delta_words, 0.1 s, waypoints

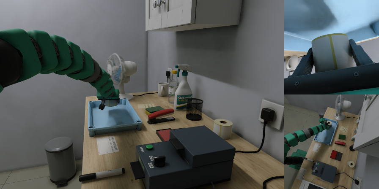R -179 334 1011, 1 64 77, -100 0 2, 71. Camera 400, 0 28 96, 100 1 0

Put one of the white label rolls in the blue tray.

R down 34 tipaway 0 close 10
